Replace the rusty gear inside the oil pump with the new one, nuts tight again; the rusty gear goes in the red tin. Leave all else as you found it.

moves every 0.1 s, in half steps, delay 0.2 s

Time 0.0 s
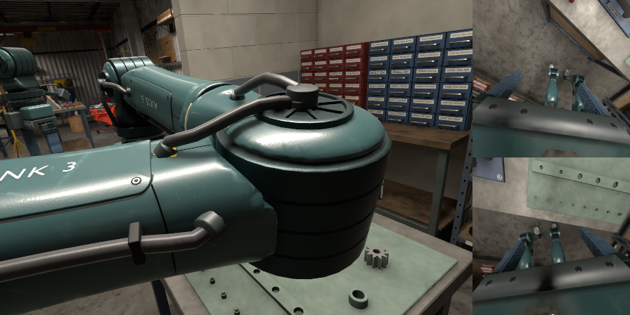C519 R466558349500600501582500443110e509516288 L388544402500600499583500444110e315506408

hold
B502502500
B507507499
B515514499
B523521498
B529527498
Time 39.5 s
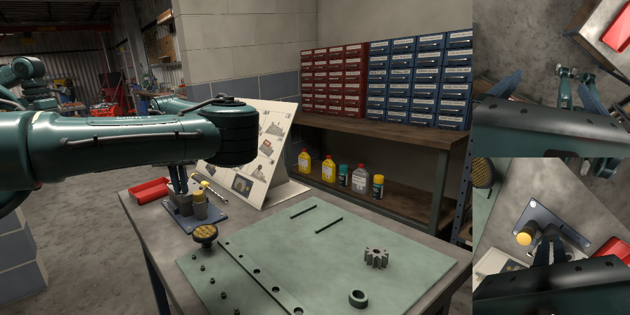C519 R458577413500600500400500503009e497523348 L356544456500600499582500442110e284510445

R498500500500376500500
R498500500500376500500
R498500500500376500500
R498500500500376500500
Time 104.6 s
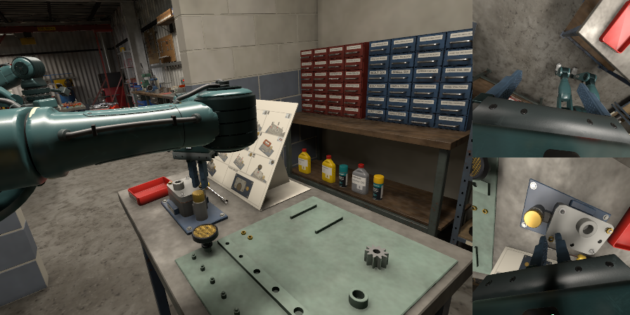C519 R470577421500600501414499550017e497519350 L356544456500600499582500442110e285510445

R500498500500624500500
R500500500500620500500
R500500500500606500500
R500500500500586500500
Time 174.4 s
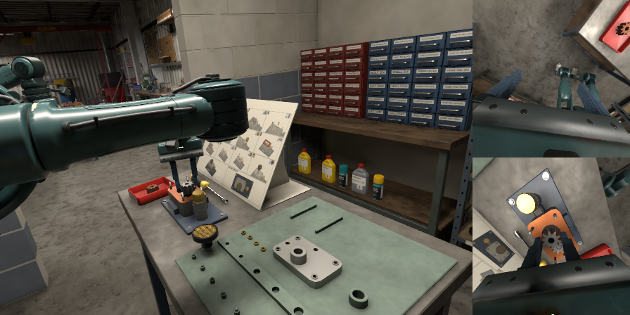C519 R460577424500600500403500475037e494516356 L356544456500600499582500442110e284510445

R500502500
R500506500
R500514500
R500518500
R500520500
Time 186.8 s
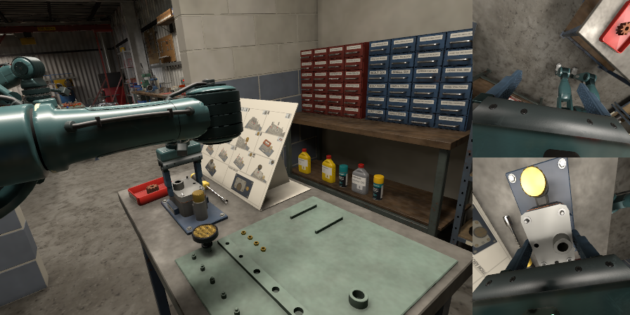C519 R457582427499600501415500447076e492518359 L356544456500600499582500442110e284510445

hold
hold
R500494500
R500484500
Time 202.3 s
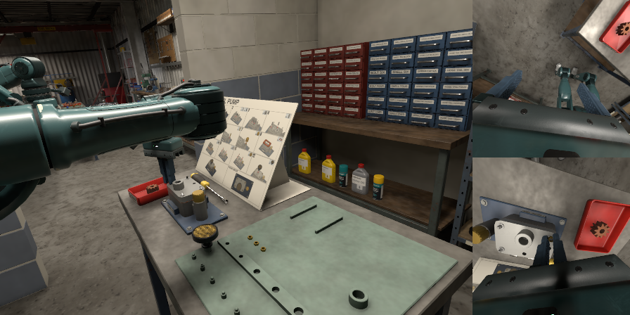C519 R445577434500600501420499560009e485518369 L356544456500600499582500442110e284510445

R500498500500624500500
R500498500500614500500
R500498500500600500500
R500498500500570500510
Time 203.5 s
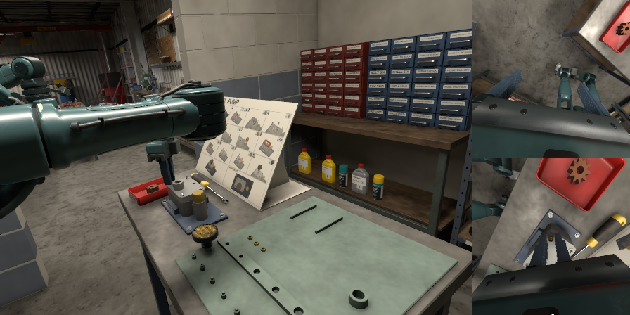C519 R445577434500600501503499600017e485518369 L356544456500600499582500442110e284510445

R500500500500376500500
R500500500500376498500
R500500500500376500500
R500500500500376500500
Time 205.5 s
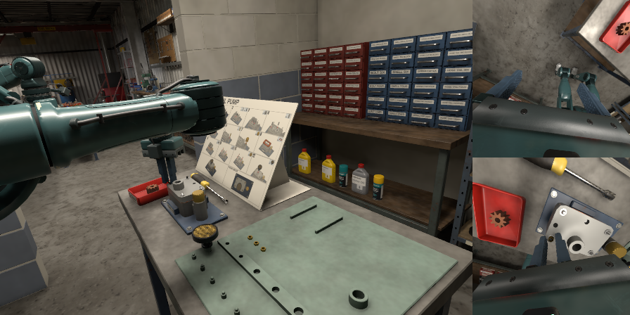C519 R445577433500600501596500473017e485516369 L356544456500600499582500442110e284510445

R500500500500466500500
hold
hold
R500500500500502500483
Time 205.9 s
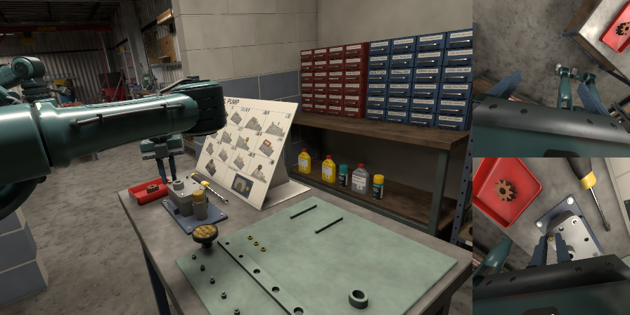C519 R445577433500600501599500515017e485516369 L356544456500600499582500442110e284510445

hold
hold
hold
hold
hold
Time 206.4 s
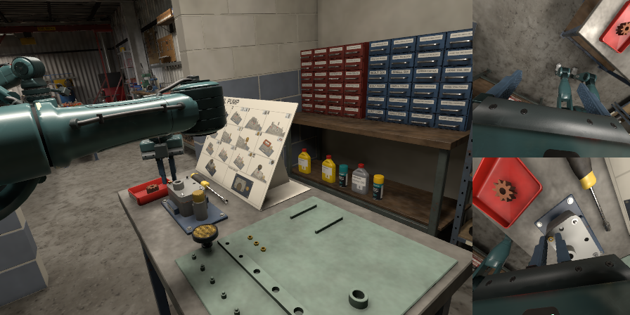C519 R445577433500600501599500514017e485516369 L356544456500600499582500442110e284510445

hold
hold
R500500500500508500500
R500500500500550500500e500492500
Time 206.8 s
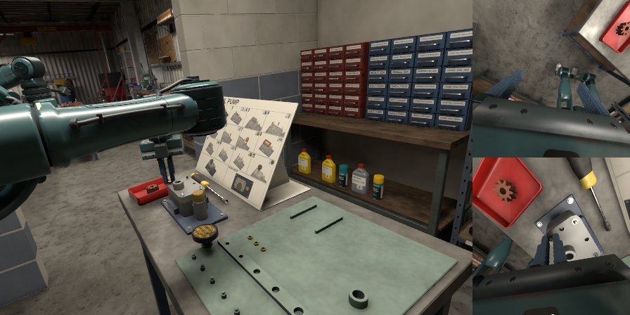C519 R445577433500600501599500514009e485516369 L356544456500600499582500442110e284510445

R500500500500594500500
R502500500500618500500
R502500500500624500500
R502500500500624500500
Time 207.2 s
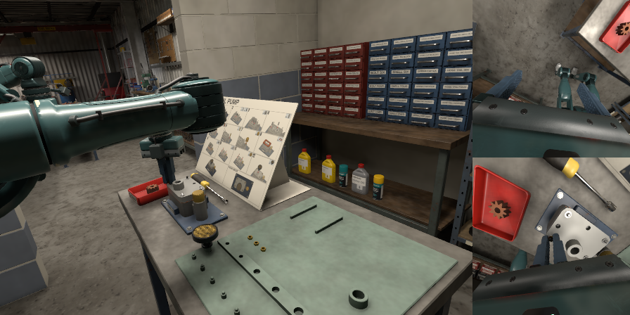C519 R445577433500600500595500470009e485515369 L356544456500600499582500442110e284509445

R502500500500624500500
R502500500500624500500
R502500500500624498500
R502500500500624498500
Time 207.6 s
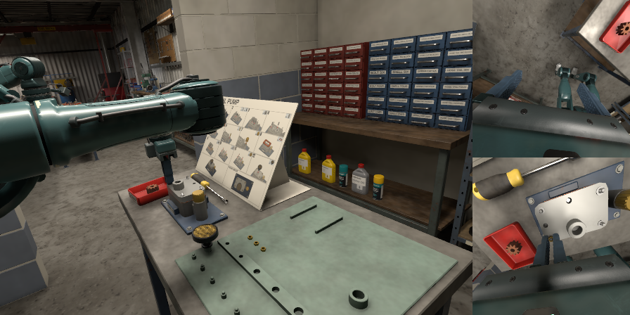C519 R445577433500600500536500407009e485516369 L356544456500600499582500442110e284509445

R502500500500624500500
R502502500500624500500
R502502500500624500500
R502502500500624498500
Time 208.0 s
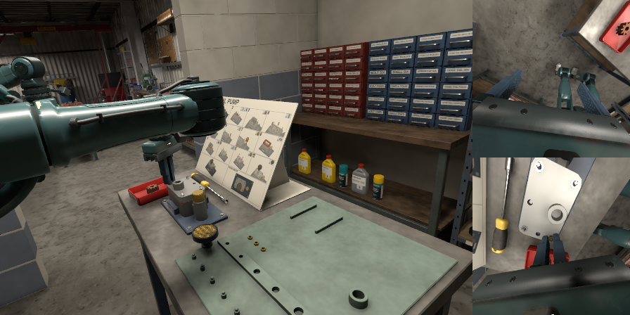C519 R445577434500600500450500414009e485517369 L356544456500600499582500442110e284509445

R502502500500624498500
R502502498500624498500
R502502498500624500500
R502502498500624500500e502496498
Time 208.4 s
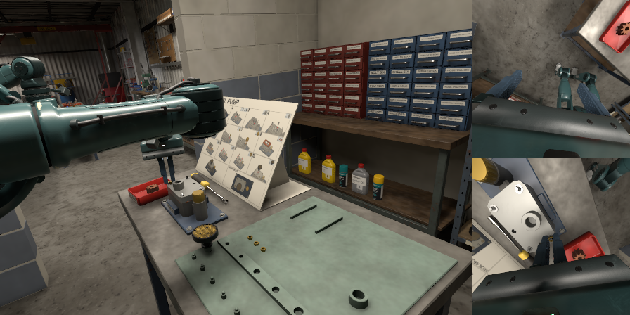C519 R445577434500600500401500486009e484517369 L356544456500600499582500442110e284509445

R500502498500624498500
R500502498500624498500
R500502498500624500500
R500502500500624500500
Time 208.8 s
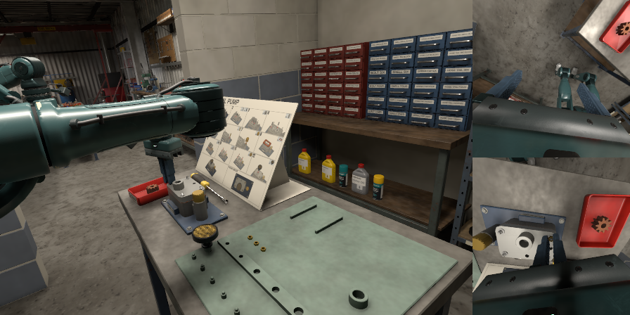C519 R445577434500600501427500569009e485517369 L356544456500600499582500442110e284509445

R500502500500620500500
R500502500500606500500
R500502500500588500510
R500502500500552500508
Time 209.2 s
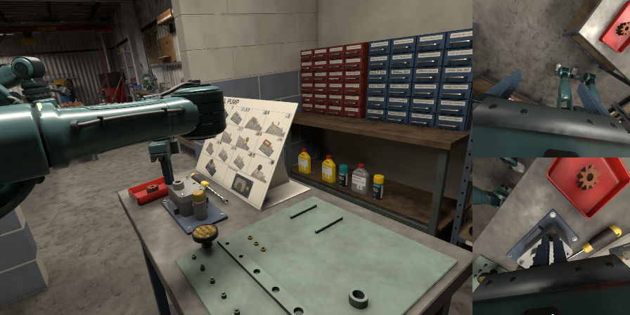C519 R445577433500600501506499600009e485518369 L356544456500600499582500442110e284509445

R500502500500520500500
hold
R500498500500490500500
R500498500500448500500
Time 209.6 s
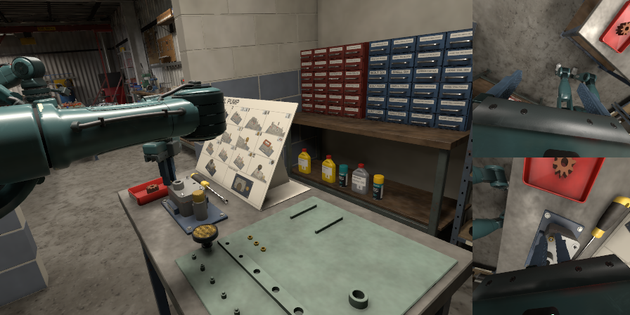C519 R445577433500600500538500593017e485519369 L356544456500600499582500442110e284509445

R500500500500404500500
R500500500500382500500
R500500500500378500500
R500500500500376500500
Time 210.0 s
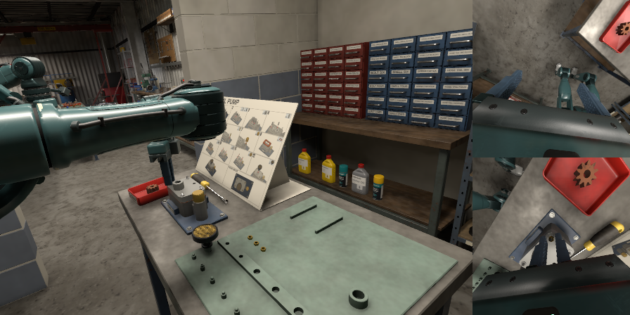C519 R445577433500600501492500600017e485518369 L356544456500600499582500442110e284509445

R500500500498376500500
R500500500498376500500
R500500500500376500500
R500500500500376500500
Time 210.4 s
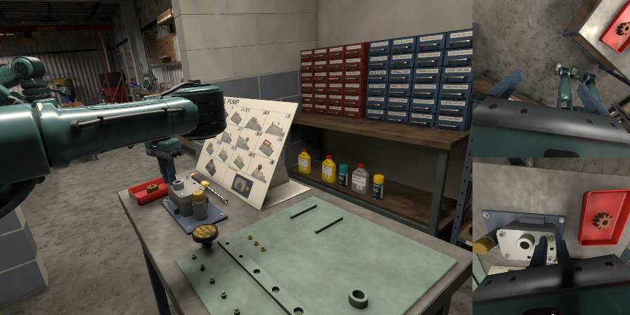C519 R445577433500600500417500556017e485518369 L356544456500600499582500442110e284509445

R500500500500376500500
R500500500500376500500
R500500500500376500500
R500500500500378500500
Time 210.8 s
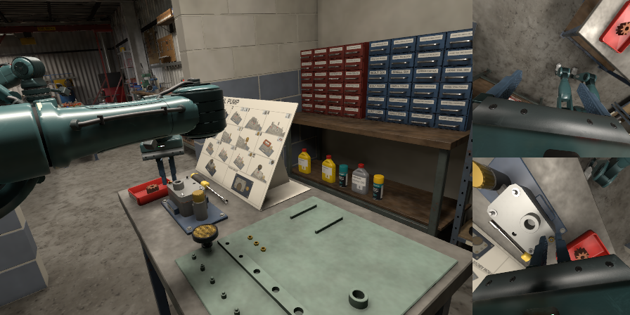C519 R445577433500600500405500470017e485518369 L356544456500600499582500442110e284509445

R500500500498376500500
R500500500498376500500
R500500502500376500500e502490498
R500500500500376502500
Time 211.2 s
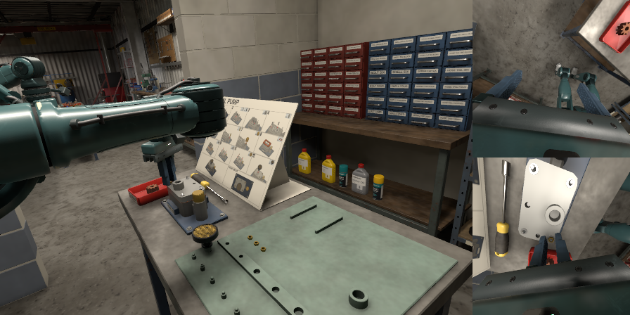C519 R445577433501600500463500407017e485517369 L356544456500600499582500442110e284509445

R500498500498376500500
R500500500498376500500
R500500500500376500500
R500500500500376500500
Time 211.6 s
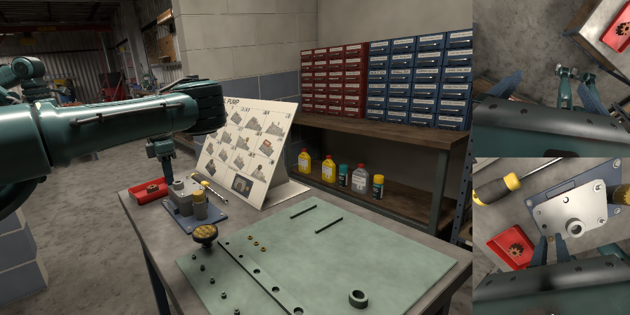C519 R445577433500600500550500413017e485516369 L356544456500600499582500442110e284510445

R500500500500380500500
R500500500498392500500
R500500500498412500500
R500500500500448500500
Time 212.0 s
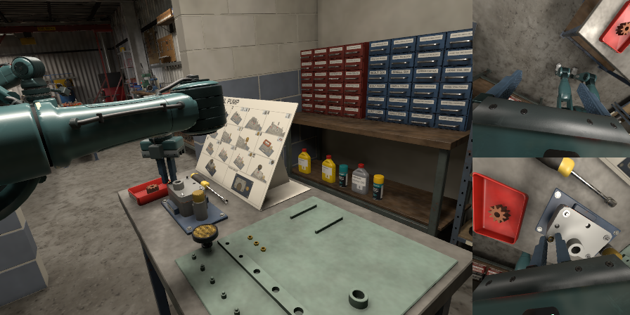C519 R445577433500600501599500483017e485516369 L356544456500600499582500442110e284510445

hold
hold
hold
R500500500500500500483
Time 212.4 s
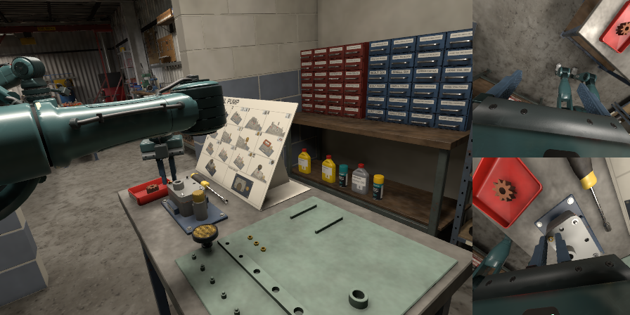C519 R445577433500600500599500515017e485516369 L356544456500600499582500442110e284510445

hold
hold
hold
R500500500500528500500
R500500500500574500500
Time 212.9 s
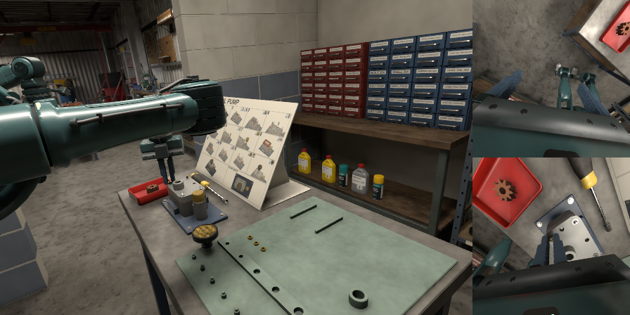C519 R445577433500600500599500515009e485516369 L356544456500600499582500442110e284510445

R502500500500610500500
R502500500500622500500
R502500500500624500500
R502500500500624500500e500496500
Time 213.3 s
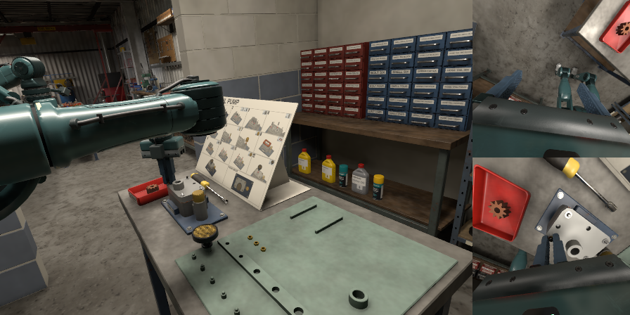C519 R445577433500600500595500470009e485517369 L356544456500600499582500442110e284510445

R502500500500624498500
R502500500500624498500
R502500500500624500500
R502500500500624500500
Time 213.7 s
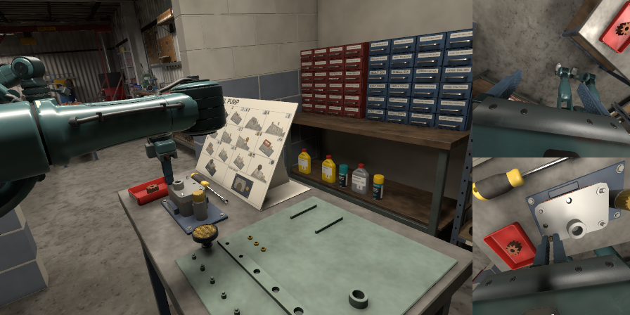C519 R445577433500600500536500407009e485516369 L356544456500600499582500442110e284509445

R502500500500624500500
R502500500500624498500
R502500500500624498500
R502500500500624498500
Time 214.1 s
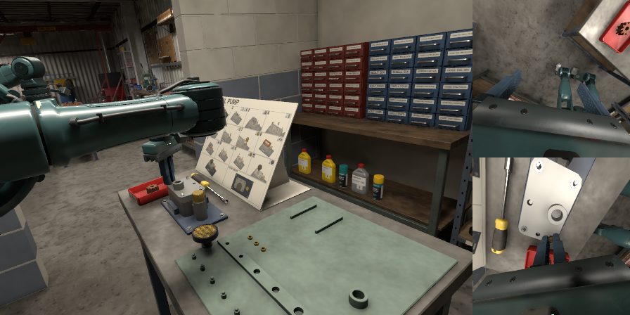C519 R445577433500600500449500414009e485517369 L356544456500600499582500442110e284509445

R502502500502624500500
R502502500502624500500
R502502498500624500500e502496498
R502502498500624500500
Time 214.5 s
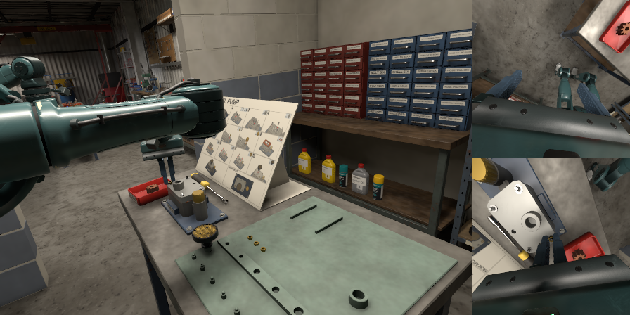C519 R445577434500600500401500486009e485518369 L356544456500600499582500442110e284509445

R500502498500624498500
R500502500498624500500
R500502500498624500500
R500502500500624500500
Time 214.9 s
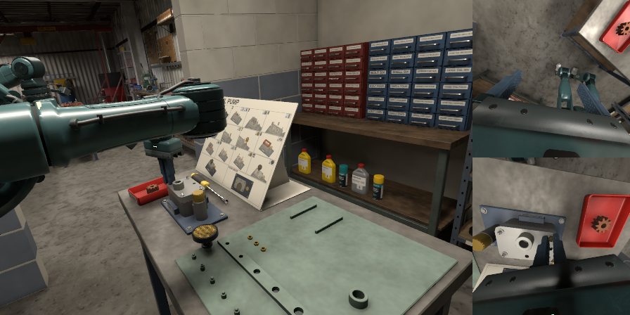C519 R445577434500600501427499569009e485517369 L356544456500600499582500442110e284509445

R500502500500614500500
R500502500500598500500
R500502500500570500510
R500502500500534500508
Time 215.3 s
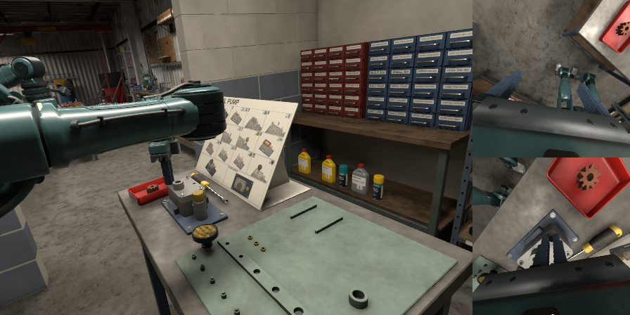C519 R445577433500600500506500600009e485518369 L356544456500600499582500442110e284509445

R500500500
hold
R500498500500472500500
R500500500500426500500
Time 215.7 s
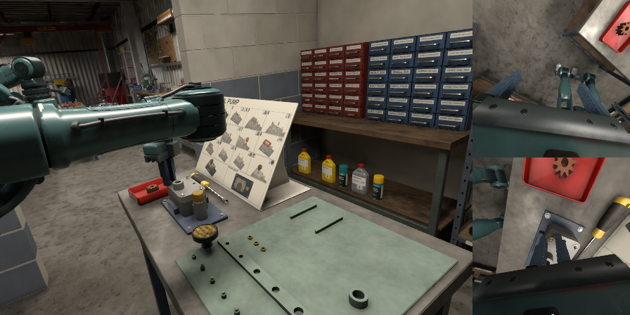C519 R445578433500600500537500593017e485519369 L356544456500600499582500442110e284509445

R500500500500390500500
R500500500500378500500
R500500500500376500500
R500500500500376500500
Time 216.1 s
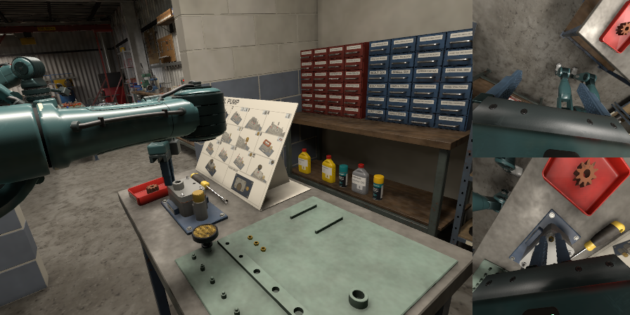C519 R445578433500600500493500600017e485519369 L356544456500600499582500442110e284509445

R500500500500376500500
R500500500500376500500
R500500500500376500500
R500500500500376500500
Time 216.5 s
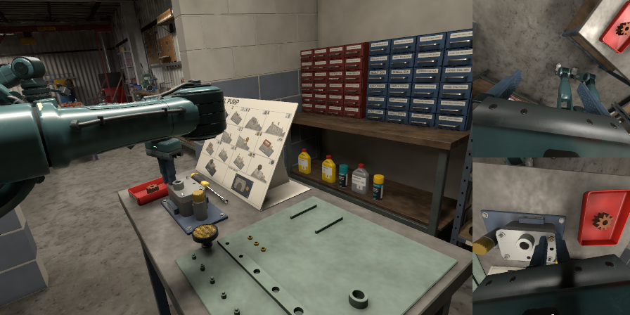C519 R445578433500600500417500556017e485518369 L356544456500600499582500442110e284509445

R500500500500376500500
R500500500500376500500
R500500500500376500500
R500500500500376500500
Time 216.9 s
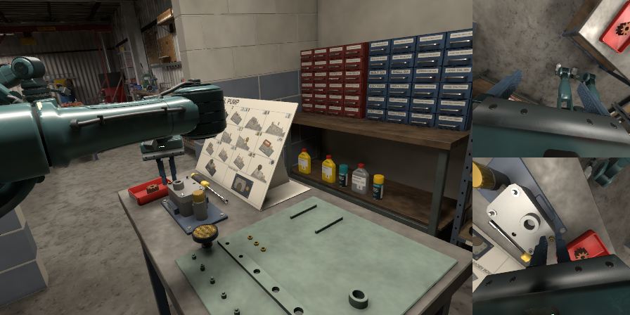C519 R445578433500600501404500471017e485518369 L356544456500600499582500442110e284509445

R500500500500376500500
R500500500500376500500
R500500500498376500500e500490500
R500500500498376500500
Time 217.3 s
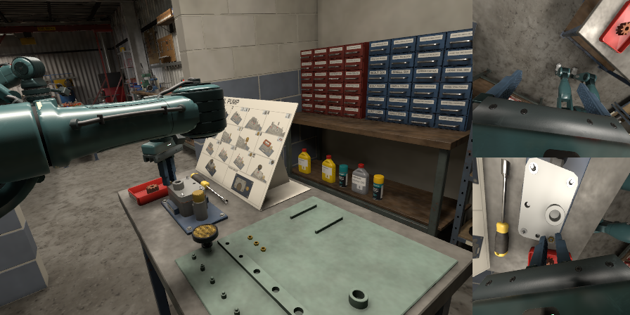C519 R445578433500600501463501407017e485517369 L356544456500600499582500442110e284509445

R500500500500378500500
R500500500500376500500
R500500500500376500500
R500500500500376500500
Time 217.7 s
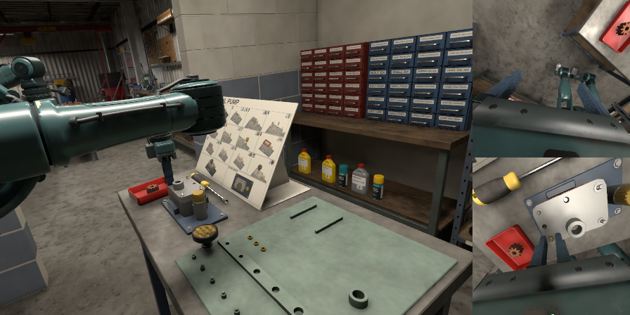C519 R445578433500600500550500413017e485516369 L356544456500600499582500442110e284509445

R500500500500386500500
R500500500500402500500
R500500500500430500500
R500500500500466500500
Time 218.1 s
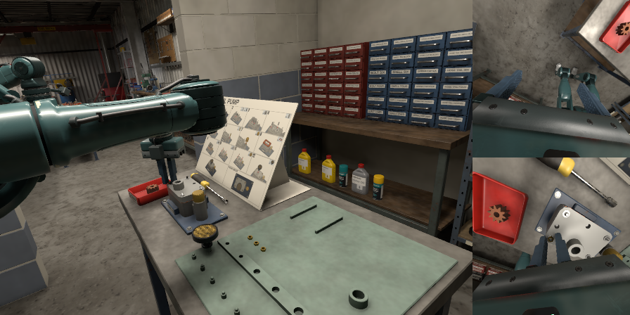C519 R445578433500600501598500483017e485516369 L356544456500600499582500442110e284509445

hold
hold
R500500500500500500483
hold
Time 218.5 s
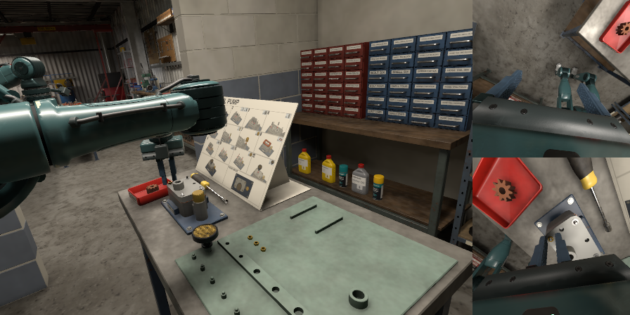C519 R445578433500600501599500515017e485516369 L356544456500600499582500442110e284509445

hold
hold
R500500500500510500500
R502500500500550500500
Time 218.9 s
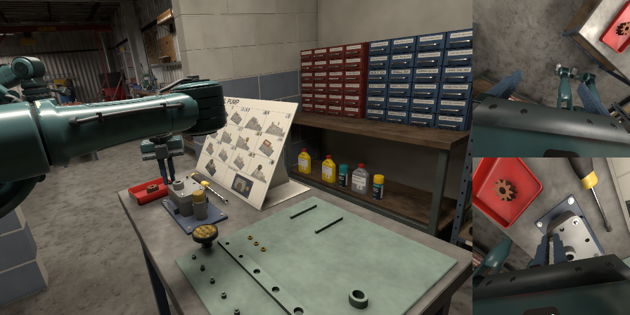C519 R445578433500600501599500515009e485516369 L356544456500600499582500442110e284509445

R502500500500594500500
R502500500500618500500
R502500500500624500500
R502500500500626500500
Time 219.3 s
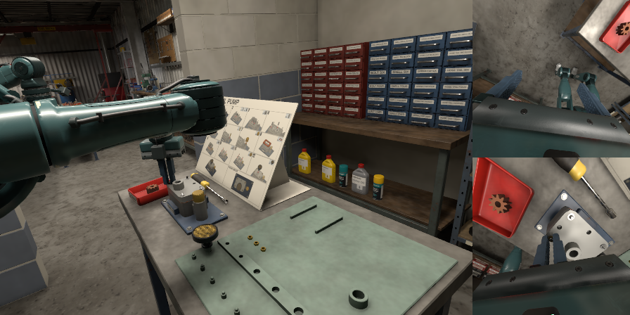C519 R445578433500600501598500481009e485516369 L356544456500600499582500442110e284509445

R502500500500624500500e498492504
R502500500500624500500
R502500500500624500500
R502500500500624500500
